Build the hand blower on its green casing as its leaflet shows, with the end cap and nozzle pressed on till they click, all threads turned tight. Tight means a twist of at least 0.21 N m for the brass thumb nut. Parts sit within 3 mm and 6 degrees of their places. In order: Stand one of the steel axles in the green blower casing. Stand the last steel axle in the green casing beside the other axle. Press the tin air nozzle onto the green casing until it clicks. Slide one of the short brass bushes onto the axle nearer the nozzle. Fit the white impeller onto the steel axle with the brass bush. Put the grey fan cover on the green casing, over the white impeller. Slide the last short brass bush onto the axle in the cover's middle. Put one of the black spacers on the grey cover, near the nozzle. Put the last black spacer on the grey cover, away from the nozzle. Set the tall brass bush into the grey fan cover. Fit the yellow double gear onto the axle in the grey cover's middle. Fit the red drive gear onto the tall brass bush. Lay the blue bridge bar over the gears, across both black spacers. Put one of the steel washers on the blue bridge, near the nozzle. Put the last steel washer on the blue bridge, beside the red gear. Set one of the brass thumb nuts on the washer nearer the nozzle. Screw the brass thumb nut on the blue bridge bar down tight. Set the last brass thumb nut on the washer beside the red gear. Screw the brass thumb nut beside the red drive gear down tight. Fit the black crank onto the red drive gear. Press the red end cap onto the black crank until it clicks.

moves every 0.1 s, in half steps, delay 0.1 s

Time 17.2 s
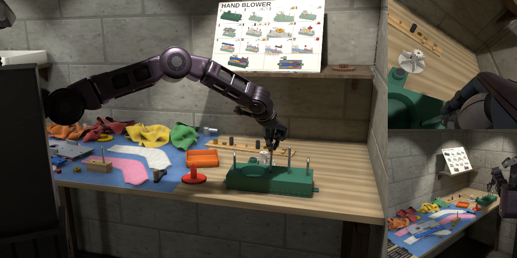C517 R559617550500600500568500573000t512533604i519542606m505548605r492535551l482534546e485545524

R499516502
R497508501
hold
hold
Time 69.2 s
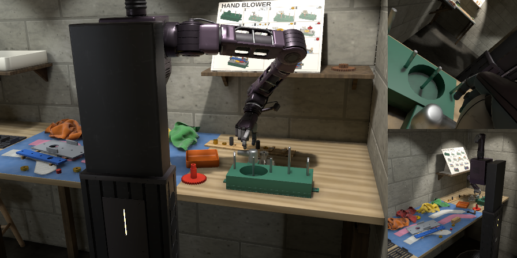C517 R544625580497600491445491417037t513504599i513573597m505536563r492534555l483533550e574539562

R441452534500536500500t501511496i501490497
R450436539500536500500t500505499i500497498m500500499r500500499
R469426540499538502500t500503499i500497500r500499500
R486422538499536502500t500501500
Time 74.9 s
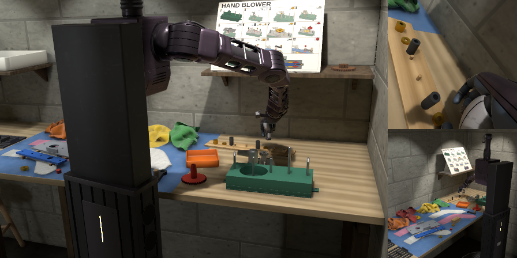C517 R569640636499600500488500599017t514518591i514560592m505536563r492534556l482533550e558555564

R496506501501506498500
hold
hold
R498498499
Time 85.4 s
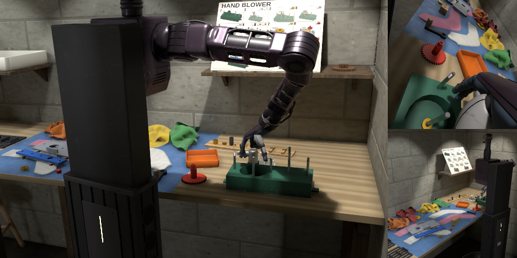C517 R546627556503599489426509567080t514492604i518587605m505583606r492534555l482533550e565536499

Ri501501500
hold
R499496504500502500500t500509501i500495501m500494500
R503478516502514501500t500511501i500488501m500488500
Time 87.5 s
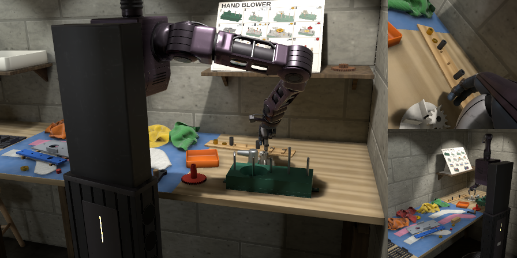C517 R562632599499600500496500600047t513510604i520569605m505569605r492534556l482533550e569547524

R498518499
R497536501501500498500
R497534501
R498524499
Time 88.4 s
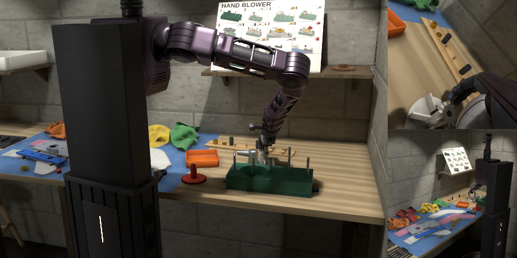C517 R562639599500600500496500600047t513509604i520569605m505569605r492534556l482533550e568552526

Rt500505500i500495500m500495500
Rt500504500i500495500m500495500
Rt500504500m500495500
Rt500504500i500496500m500495500
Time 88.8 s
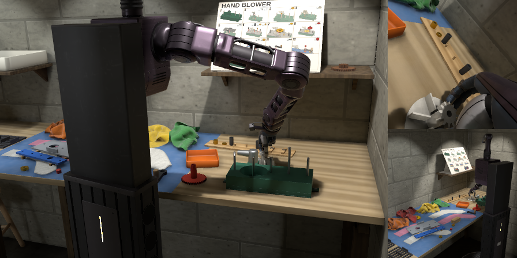C517 R562639599500600500496500600036t513514605i520563605m505564605r492534556l482533550e568552526

Rt500504500i500496500m500495500
Rt500504500i500496500m500495500
Rt500499500i500501500m500495500
Rt500506499i500499500m500498499r500500499
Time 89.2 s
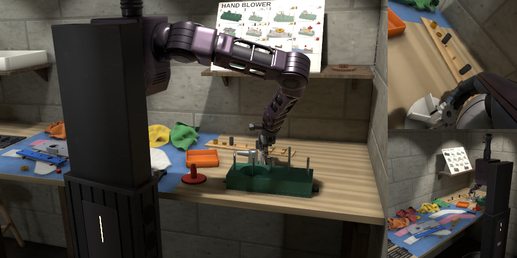C517 R562639599500600500496500600029t513517605i520559605m505558605r492534556l482533550e568552526

Rt501514497i499495499m500496498r500500498l500500498
Rt502520495i499491498m499494497r500500497l501500498
Rt501514497i499493499m499494498
Rt501514496i499491498m500493497r500500498l501500498
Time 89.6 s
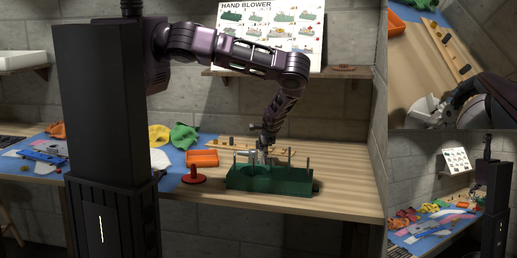C517 R562639599500600500496500600025t513520604i520560605m505557605r492534554l482533549e568552526

Rm500493498r500500498
Rr500500498l500500498
Rr500500498l500500498
hold
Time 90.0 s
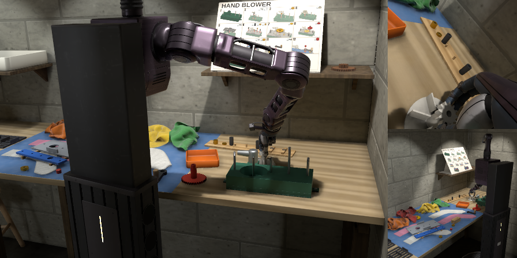C517 R562639599500600500496500600025t513520604i519559605m505556605r492533551l482533547e568552526

Ri500492498r500500498l500501498
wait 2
R498476499500504500500r500501498l500501498
R498450499500510500500
R496424494500518500500
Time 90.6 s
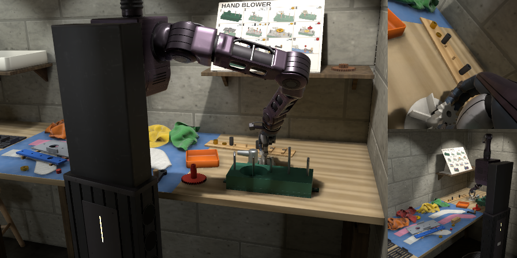C517 R562638599500600500497500600025t513520604i520559605m505556605r492534549l482534544e568551525

R495410485500524500500
R491408467500526500500t501516496i499491498m500493497r500501499
R487416447500526500500t501518495i498490498m500492497
R480438427500520500500t501520494i498489497m500491496
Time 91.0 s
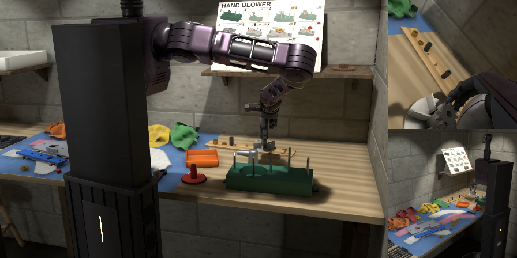C517 R561622596500600500511500599025t513520604i520559605m505556605r492534548l482535543e568544514

R470462413500514500500m499491497r499501500
R464478406
R459492407499500502500
R456504410499496502500
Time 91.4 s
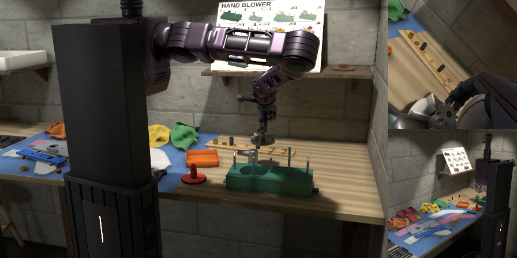C517 R557610579501600501525499597024t512520604i520558605m505555605r492535547l482535543e563534496

R456508416497494501500e467468444
R464512434t502517496i499491498m500493498
R474516454t502515496i499492498m500494498
R485512476t501514497m500495498
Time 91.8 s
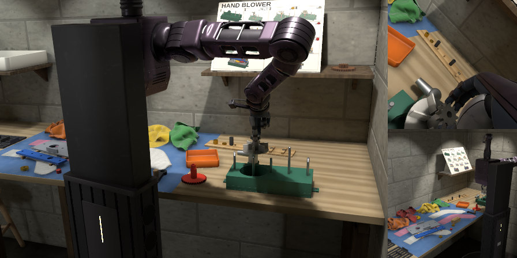C517 R547611559501600500522500597024t512520604i520558605m505555605r491536547l482535543e557527484

hold
hold
hold
hold
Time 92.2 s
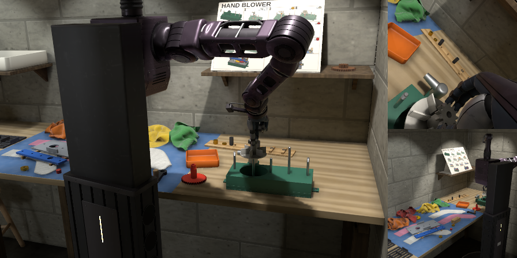C517 R546612556500600500522500598025t512520604i519559605m505555605r491536547l482535543e555526483

hold
R501500503
hold
hold
hold
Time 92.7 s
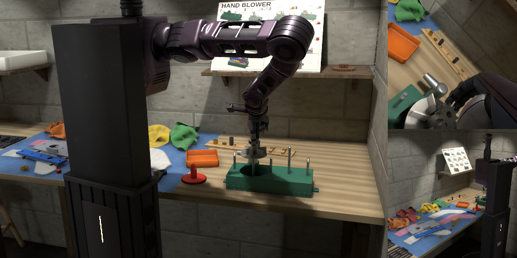C517 R546612556500600500522500598025t512520604i519559605m505556605r491536547l482535543e556526483

R497504501502500501500
R495506502501500503500
R499508504
R501510504
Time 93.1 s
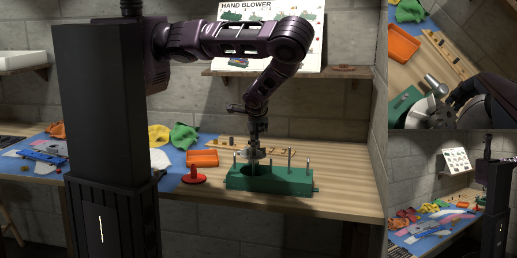C517 R545613556499600501522500598025t512520604i519559605m505556605r491536547l482535543e556527483

R501512503
R499512502
hold
hold
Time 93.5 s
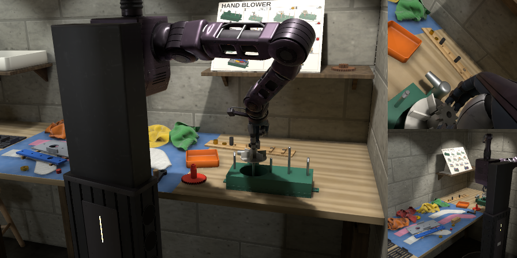C517 R546616556499600500522500598025t512520604i519559605m505556605r491536547l482535543e557528485

hold
R499518502
R499540502
R499550502
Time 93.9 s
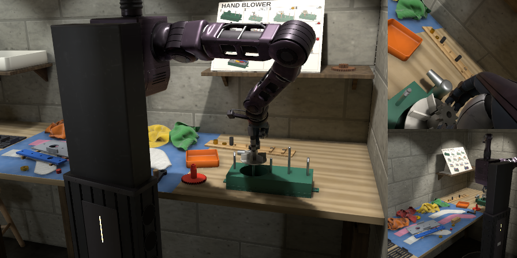C517 R546619556499600500522500598025t512520604i519559605m505556605r491536547l482535543e557529486

R499552502t501516496
R497548501t501518495i499491498m500493498
R497544501t502520494i499490497m500492497
R497534501t502518495i499491498m500493498
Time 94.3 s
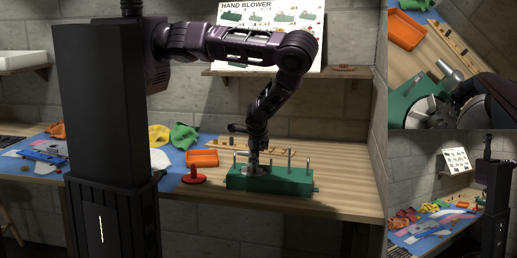C517 R546630556499600501522500598024t512520604i519559605m505556605r491536547l482535543e561535493

R497522501t501511498i500494499m500496499
R497510501t500503500i500498500m500499500
Rt500499500i500501500m500501500
Rt500497500i499503500m500503500
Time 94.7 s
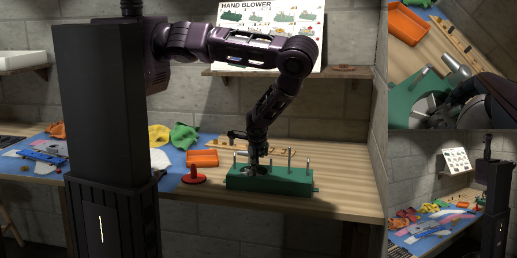C517 R546634556499600500522500598026t512519605i520559605m505556605r491536547l482535543e563538496

Rt500496500i500505500m500505500
Rt500492500i500508500m500511500r500500503l500500502
R499500502t501494500i500505500m500509500r500499503l500499502
Rt501497500i500502500m500505500r500498506l501498505
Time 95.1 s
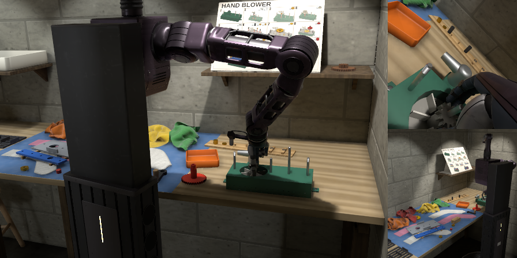C517 R546634556499600500522500598039t512513605i520566605m505564606r491536548l482535544e563538496

Rr500500503l500499503
Rr500500503
Rr500500502l500500501
Rr500500502l501500501
Rl501500501
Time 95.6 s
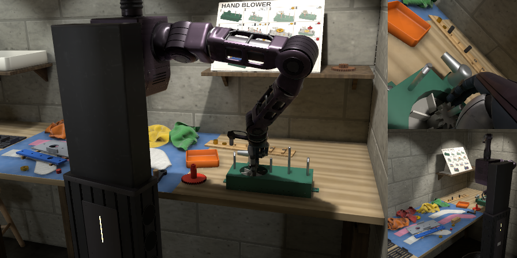C517 R546634556499600500522500598042t513512605i520566605m505567606r491534554l482533548e563538497

Rr500500501l500500501
Rl500500501
R497496501l500500501
R497478501r500499501
R499460502l501500501
R497454501
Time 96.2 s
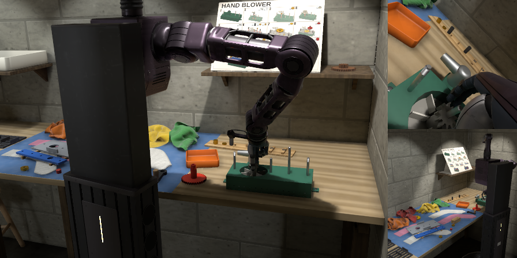C517 R546632556499600500522500598042t513512605i520566605m505567606r491534555l482533549e563537495

R497460501
R499476502
hold
R499498502
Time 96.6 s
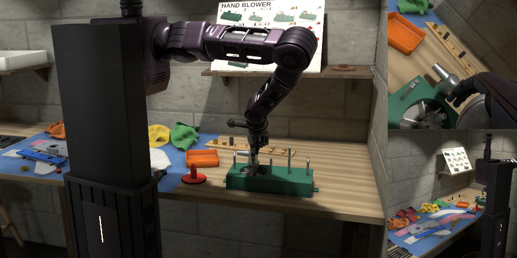C517 R546624556499600500522500598042t513512605i520566605m505567606r491533556l482533550e560533490

hold
R497500501
hold
Rt500498500i500504501m500501500r500500501
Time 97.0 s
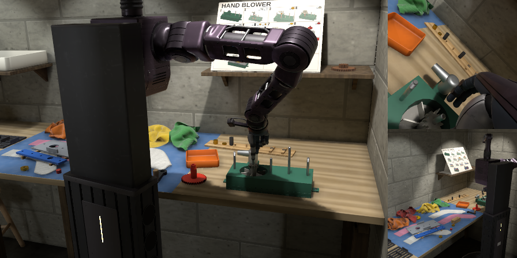C517 R546624556499600500522500598042t513512605i520566605m505567606r491533556l482533550e560533490

Rt500491501i500511501m500507501r500498510l501498505
Rt500483500i499517500m499515501r499506531l500500521
Rt500481499i498516499m499519500r498537545l497519538
Rt500486498i498511498m499516499r498552536l494549533
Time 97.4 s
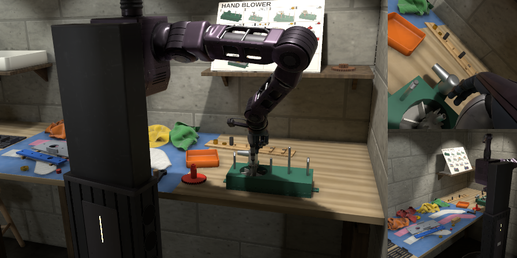C517 R546624556499600500522500598060t513503606i519577607m505574607r492531568l483531557e560533490

Ri499506498r499545515l494553514
Rl496534499
Rr500512498l499514494
Rl500506497
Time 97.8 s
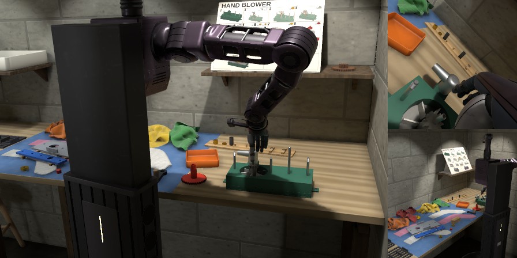C517 R546624556499600500522500598080t513490603i518587605m504589606r489583603l477582589e560533490

hold
hold
hold
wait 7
R499488525500508500500t500513502i500492501m500492500r500492500l500494503
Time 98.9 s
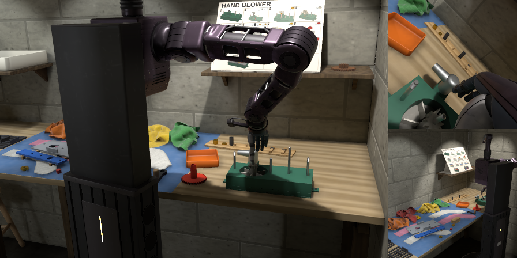C517 R546624556499600500522500598080t513489603i518588605m504590606r489590602l477588586e560533490

R500476553500518500500t500517502i500488501m500488500r500489500l500491504
R499470578500528500500t500515501i500490500r500489500l500492504
R500466594500534500500t500510500m500489500r500489500l500494503
R499462597500534500500t500510500i500494499m500489500r500489500l500484502
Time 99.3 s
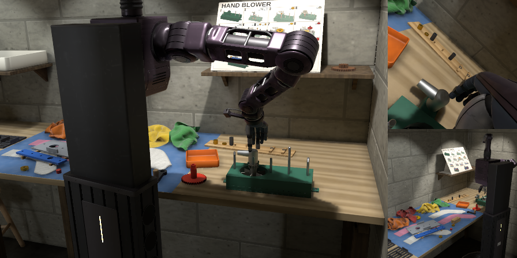C517 R546619569499600501537500593059t513505605i518575606m504578606r489578602l477580590e563536495

R500462594500532500500t500512500i500490500m500488500r500489500l500490501
R500466572501526498500t500511500i500489500m500488500r500488500l500488500
R496472552501520498500t500508500i500489500m500489500r500489500l500497500
R497486526500510500500t500503500i500495500m500494500r500494500l500495500
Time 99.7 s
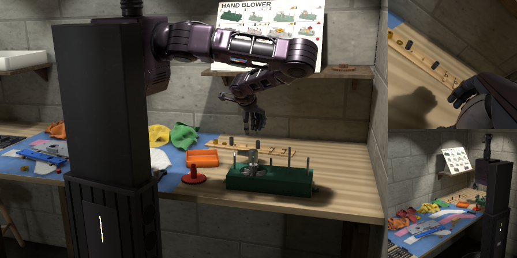C517 R547611586499600501557500582034t513518605i518565606m504564606r489564603l476565592e568541512

Rt500502500i500494500m500496500r500496500l500496500
Rt500506498i500496499m500498499
R498498499t500501499i500498499
Ri500499500
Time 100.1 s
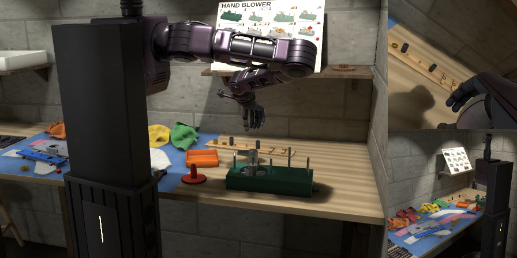C517 R547610588499600501559500581023t513523604i517558605m504558605r489558603l476561592e569542516

B499503506
B496509516
B493516527
B491523537
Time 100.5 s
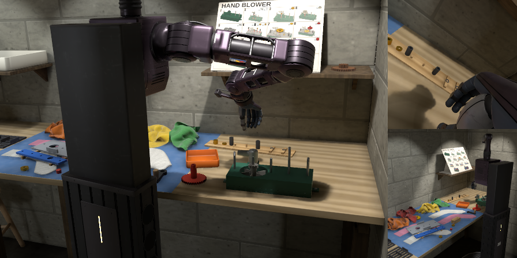C517 R543611592498600501556500583024t513521604i517558605m504558605r489558603l476560592e567542519

B488528546
B485533555
B483536562
B482539568
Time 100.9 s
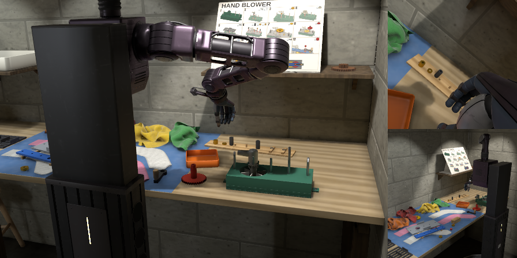C517 R518610606499600501543500590024t513521604i517558605m504558605r489558603l476560592e555542537

B480543575
B479544576
B478546579
B479545577
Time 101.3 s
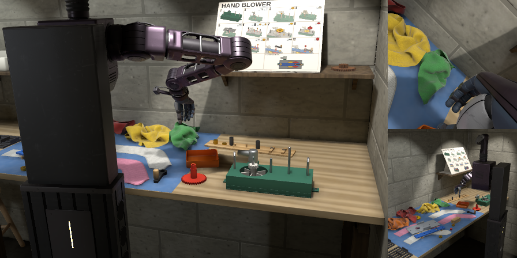C517 R479610621498600500522500598024t513521604i517558605m504558605r489558603l476560592e532542560

B479544575
B480541571
B482538566
B484535560
